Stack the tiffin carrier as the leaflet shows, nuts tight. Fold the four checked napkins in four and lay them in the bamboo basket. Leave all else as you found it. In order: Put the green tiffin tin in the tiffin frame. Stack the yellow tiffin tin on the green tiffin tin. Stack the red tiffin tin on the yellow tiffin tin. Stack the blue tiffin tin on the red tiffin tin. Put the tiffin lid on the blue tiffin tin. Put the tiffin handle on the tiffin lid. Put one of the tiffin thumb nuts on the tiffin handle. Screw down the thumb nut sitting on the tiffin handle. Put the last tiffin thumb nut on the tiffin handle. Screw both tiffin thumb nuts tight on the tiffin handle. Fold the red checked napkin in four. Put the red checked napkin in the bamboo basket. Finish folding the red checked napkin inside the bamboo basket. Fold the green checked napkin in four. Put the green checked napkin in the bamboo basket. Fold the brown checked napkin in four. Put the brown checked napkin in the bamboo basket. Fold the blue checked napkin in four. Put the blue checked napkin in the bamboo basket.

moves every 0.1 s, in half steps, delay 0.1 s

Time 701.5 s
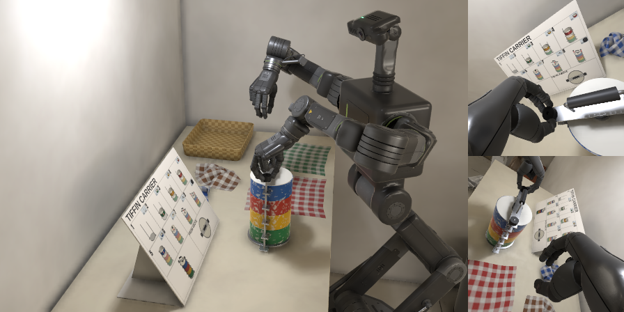C526 R527653646500600499447499415030t515524624i524570626m507570626r490540566l478539560e554633738 L524671567500600500600500498018t515468624i523435625m506436625r490459557l478459552e583619494

L503500500500566500500
L502500501500564500500r500499499l500499499
L502500501500564500500
L502500501500566500500
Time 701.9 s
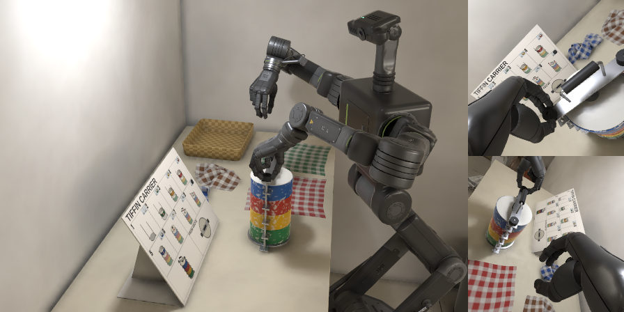C526 R528653646500600499447499415030t515524624i524570626m507570626r490540566l478539560e554633738 L524671567500600500590500456018t515469624i523435625m506437625r490458556l478458551e589624489

L503500503500568500500
L502500501500564500500
L502500501500552500500
L503500503500540500500e489508504
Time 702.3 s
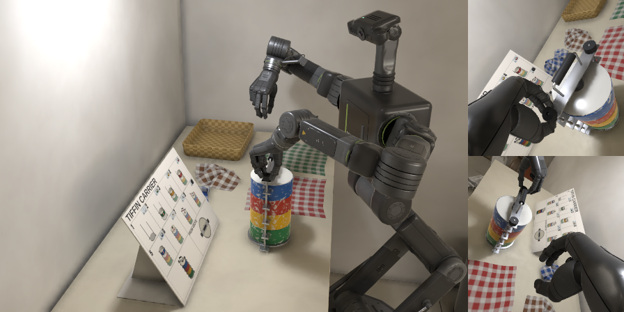C526 R528653646500600499447499415030t515524624i524570626m507570626r490540566l478539560e554633738 L524671567500600500563500423018t515469624i523436625m506437625r490458556l478458551e588629488

L503498503500522500500
Lm500505498r500499500
hold
hold
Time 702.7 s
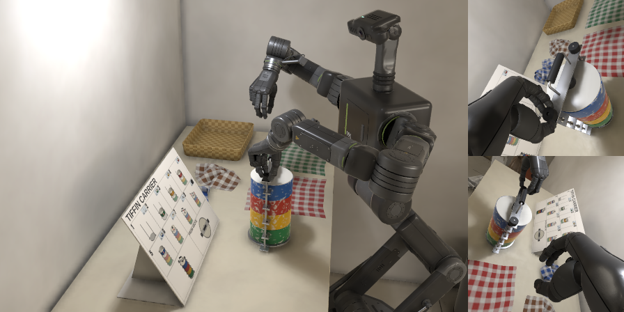C526 R527653646500600499447499415030t515524624i524570626m507570626r490540566l478539560e554633738 L524671567499600501552501415018t515469624i523436625m506437625r490457556l478458551e588629489

Lt501490497i499504499m500504499
Lt500497499i500502499m500501499
Lt500501500i500499500m500499500
Lt500501500
Lt500501500i500497500m500498500
Lt501501500i500497500m500497500
Lt501502500i500497500m500496500
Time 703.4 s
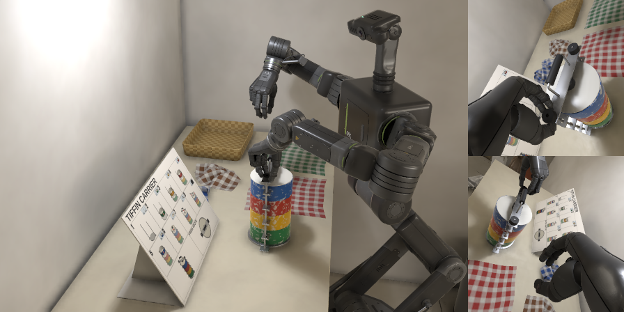C526 R528653646500600499447499415030t515524624i524570626m507570626r490540566l478539560e554633739 L524671567500600501552501415023t513473624i523434625m506435625r490457556l478458551e587629489

Li500498500
hold
L501500498m500499500r500501502l500501501
L501500498500498500500r500500504l501503503
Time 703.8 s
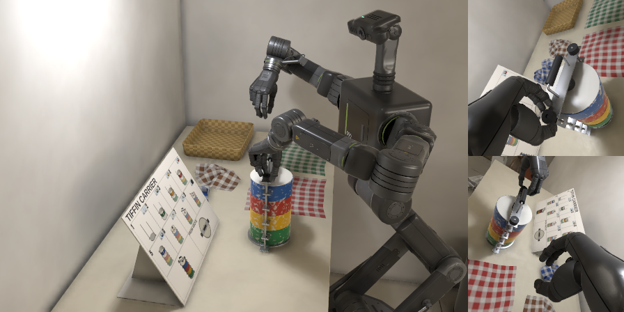C526 R528653646500600499447499415030t515524624i524570626m507570626r490540566l478539560e554633739 L524671567500600500552500415028t514474624i523431625m506432625r490457556l478458551e587629489

L501500498500484500500t501501500r500501505l500502504
L501498498500466500500i500499500r500501503l501502506
L501498498498442499500r500503504
L503498500498426499500m501499500r500502504l501500504
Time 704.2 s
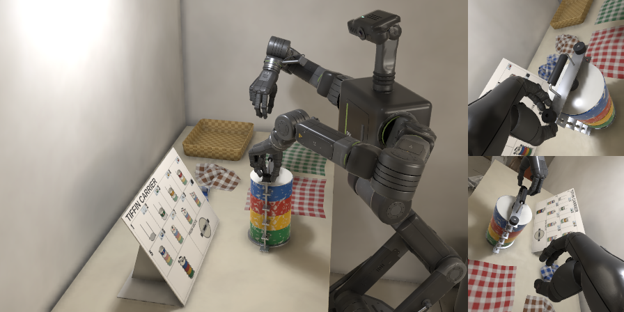C526 R528653646500600499447499415030t515524624i524570626m507570626r490540566l478539560e554633738 L524671567500600500569500427029t515475624i523431625m506431625r490459562l479461557e589627488

L502498501500416500500r500501504l500500502
L502498501502414501500l500500502e486458520
L500498500502412501500
L500498500500412500500r500500501
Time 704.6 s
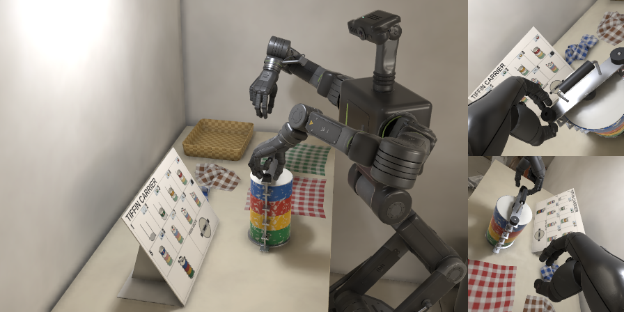C526 R528653646500600499447499415030t515524624i524570626m507570626r490540566l478539560e554634738 L525671567500600500597500476030t515475624i523431625m507430625r490460565l479461560e587620492

L499498502500412500500
L500500500500412500500
L500500500500412500500e438458566
L500498500500416500500
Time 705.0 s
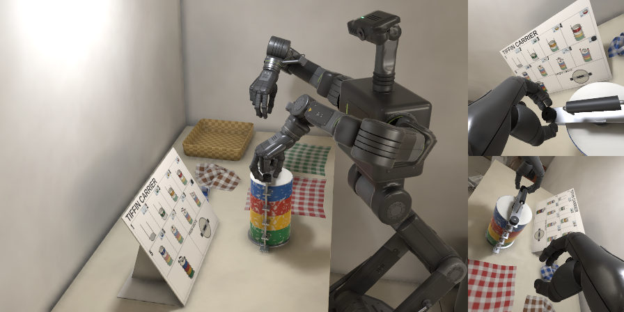C526 R528653646500600499447499415030t515524624i524570626m507570626r490540566l478539560e554633738 L524671567500600500594500534030t515475624i523430625m507430625r490460566l479461560e576613502

L502498501500430500500
L503500500500448500500
L501500498500470500500
hold
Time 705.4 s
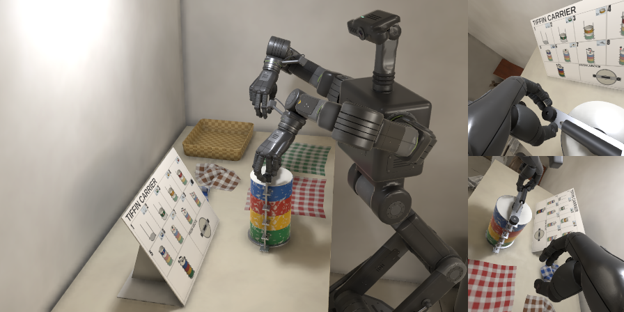C526 R527653646500600499447499415030t515524624i524570626m507570626r490540566l478539560e554633738 L524671568499600500575501567030t515475624i523430625m507430625r490460566l479461560e569609511

hold
L503498497501500498500
hold
hold
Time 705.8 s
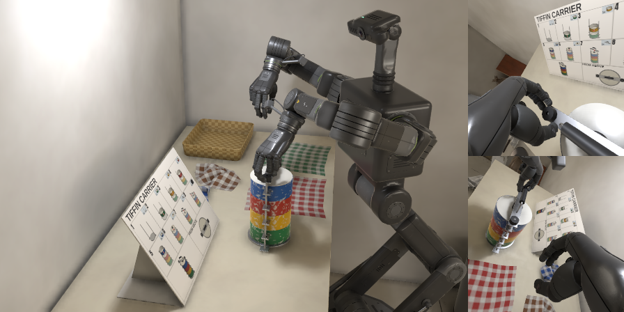C526 R528653646500600499447499415030t515524624i524570626m507570626r490540566l478539560e554633738 L524671567500600500574500567030t515475624i523430625m507430625r490460566l479461560e568609511

Lt500496500i500504500m500505500
hold
Lt500496500i500504500
L501500498t500496500i500504500m499500500
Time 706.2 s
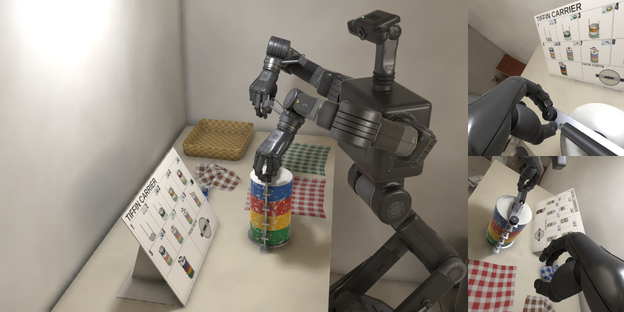C526 R527653646500600499447499415030t515524624i524570626m507570626r490540566l478539560e554633738 L524671567500600500574500567023t515472624i523434625m507434625r490460566l479461560e569609511

Li500499500m500499500
Lt500497500i500499500m500499500
Lt499500500i500502500m500502500
Lt500496499i500505499m500504499r500499499l500500499
Lr500500497l501500497
Lt501495499m500504499
L503498500500506500500t501493498i499504499m500505498r500500497
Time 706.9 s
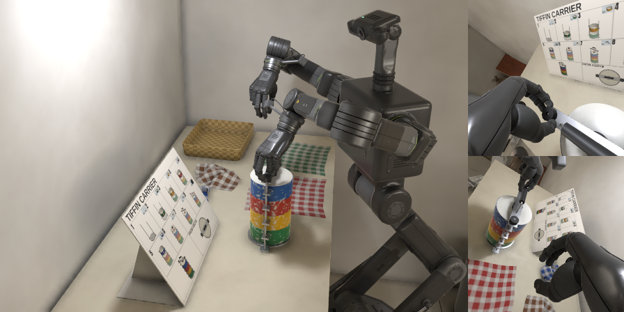C526 R527653646500600499447499415030t515524624i524570626m507570626r490540566l478539560e554633738 L524671567500600500574500567019t515469624i524435625m507434625r490460564l479461558e568609511

L503498500500518500500t501492498i499505499r500500497l501500497
L503498500500534500500t500491497r500500497
L501498498500550500500i499506499r500500497e533510463
L501498498500560500500t500491497m499506498r500500497l500500498
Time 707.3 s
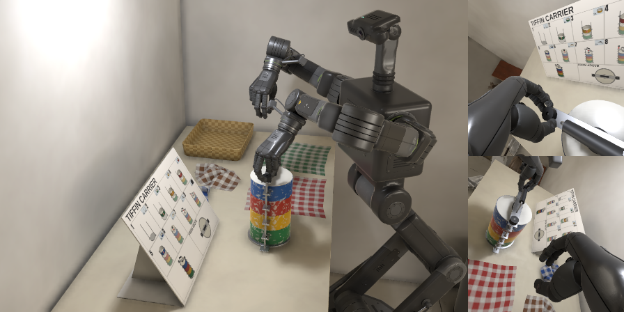C526 R527653646500600499447499415030t515524624i524570626m507570626r490540566l478539560e554633738 L524671567500600500583500555018t516468624i524435625m507434625r491460561l480461555e572611506

L501498498502566501500l500500498
L503498500502566501500t501490497r500499498
L503498500500564500500i500506498l500499498
L503498500500564500500t500489497r499499499e544528459
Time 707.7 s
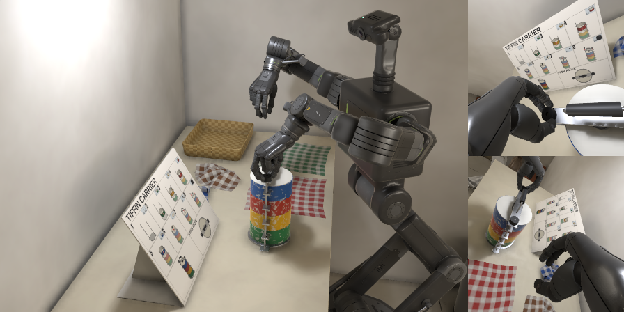C526 R528653646500600499447499415030t515524624i524570626m507570626r490540566l478539560e554633738 L524671567500600500599500515018t515468624i523436626m506435625r491460558l479461553e581616497

L502498501500564500500r499499499
L502498501500566500500r499499499l500499499
L500498500500566500500
L500498500502566501500
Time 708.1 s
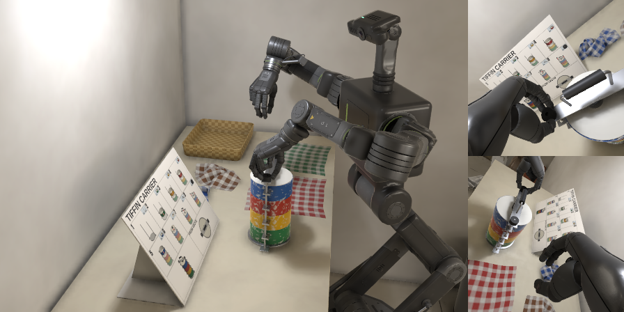C526 R528653646500600499447499415030t515524624i524570626m507570626r490540566l478539560e554633738 L524671567500600500596500471018t514468624i524437625m506435625r490459557l479459551e587622491

L500498500502566501500t502488497m501506498r500499499l500499500e517522486
L502498501500566500500t502487496
L502498501500566500500i499506499r500498499
L502498501500558500500
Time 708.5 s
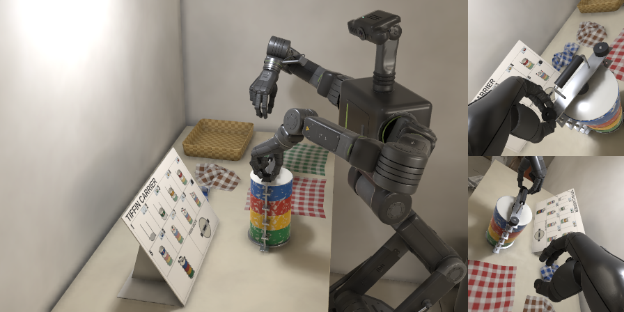C526 R528653646500600499447499415030t515524624i524570626m507570626r490540566l478539560e554633738 L524671567500600500575500433018t515469624i524437625m507435625r490458556l478458551e589626489

L502498501500548500500
L502500501500532500500
hold
hold
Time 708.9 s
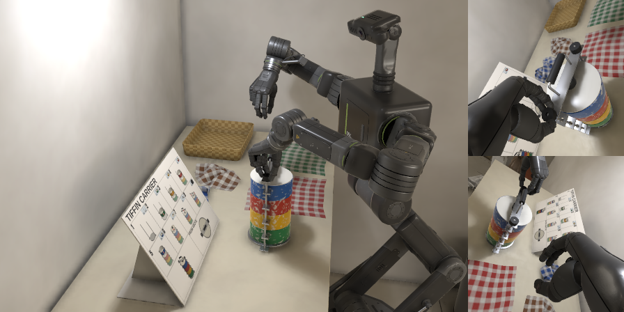C526 R527653646500600499447499415030t515524624i524570626m507570626r490540566l478539560e554633738 L524671567500600500553500415018t515469624i524437625m507435625r490457556l478458551e587629489

L503498503
hold
Lt501490498i499504499m500504499
Lt500497499i500501499m500501499
Lt500501500i500499500m500499500
Lt500501500i500498500
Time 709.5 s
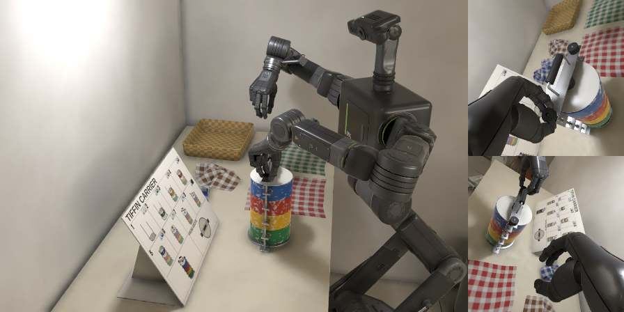C526 R527653646500600499447499415030t515524624i524570626m507570626r490540566l478539560e554633738 L524671567500600500552500415020t514471624i524437625m507435625r490457556l478458551e587629489

Lt501501500i500497500m500498500
Lt501501500i500497500m500497500
Lt501503500i500496500m500496500
Lm500498500
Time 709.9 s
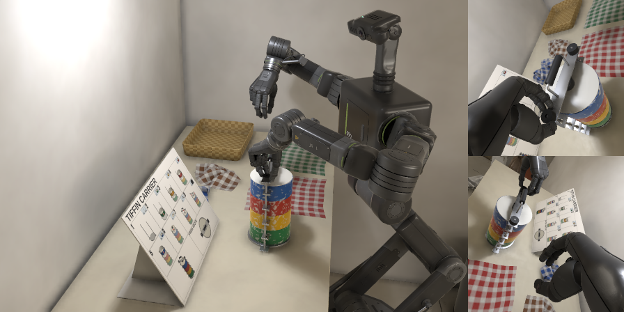C526 R528653646500600499447499415030t515524624i524570626m507570626r490540566l478539560e554633738 L524671567500600500552500415025t515473624i524434625m507432625r490457556l478458551e587629489

Li500497500r500501501l500501501
Lr500500503l500500503
L501498498500498500500t500501500r500501504l500501503
L501498498500484500500r500503505l501502506
L501500498499466502500r500502506
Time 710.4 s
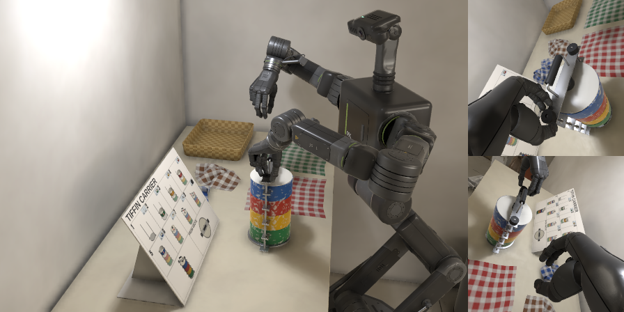C526 R528653646500600499447499415030t515524624i524570626m507570626r490540566l478539560e554633738 L524671567500600500553500415029t515475624i524431625m507431625r490457559l478459554e588629489

L501500498500442500500r500500504l500500503e516470500
L501498498500424500500r500499503l500500502
L502496501500416500500r500500502
L502498501500414500500
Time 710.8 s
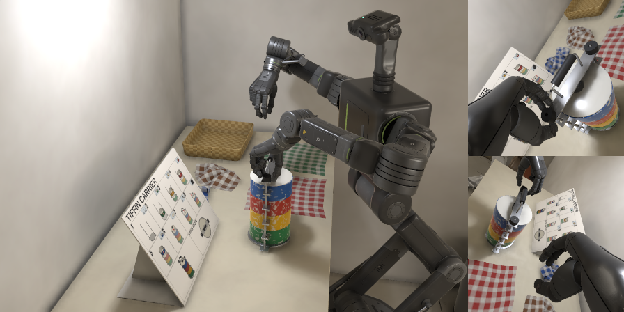C526 R528653646500600499447499415030t515524624i524570626m507570626r490540566l478539560e554633738 L524671567500600500582500443029t515475624i524431625m507431625r490459564l478460558e589623489

L500500500500414500500l501500501
L500498500500412500500r500501501
L499498502500412500500e447452552
L500498500500412500500
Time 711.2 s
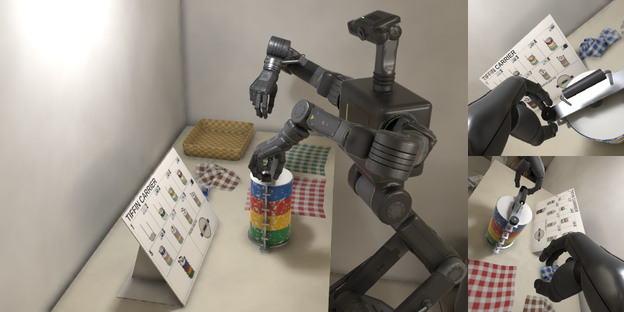C526 R528653646500600499447499415030t515524624i524570626m507570626r490540566l478539560e554633738 L524671567500600500600500498029t515475624i524431625m507431625r490460566l479461559e582616496

L500498500500412500500
L503500500500414500500
L500498500499430502500
L501500498500446500500e466480547
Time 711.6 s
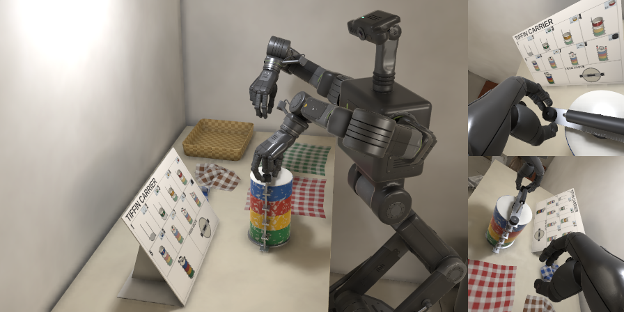C526 R528653646500600499447499415030t515524624i524570626m507570626r490540566l478539560e554633738 L524671567500600500585500553029t515475624i524431625m507431625r490460566l479461560e571609508

L501498498500470500500
hold
hold
hold
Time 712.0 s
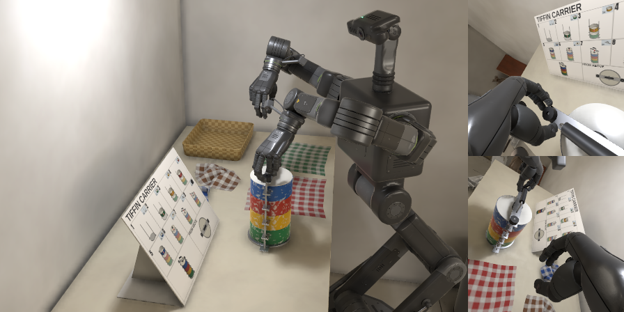C526 R527653646500600499447499415030t515524624i524570626m507570626r490540566l478539560e554633738 L524671567500600500574500567029t515475624i524431625m507431625r490460566l479461560e569607511

L501500498
hold
L501502498
hold
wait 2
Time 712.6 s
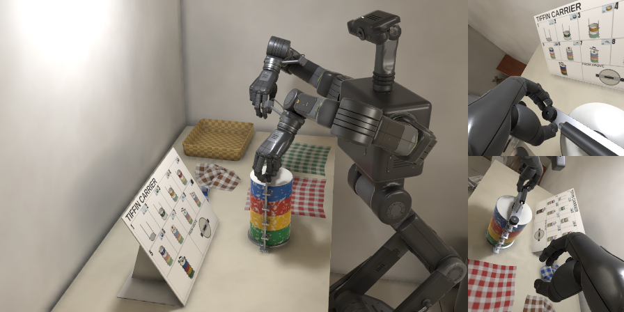C526 R527653646500600499447499415030t515524624i524570626m507570626r490540566l478539560e554633738 L524671567500600500574500567029t515475624i524431625m507431625r490460566l479461560e569608511

Lt500498500i500502500m500502500
Lt500495500i500504500m500505500
Li500504500
Lt500496500i500505500m500499500
Lt500496500i500499500
hold
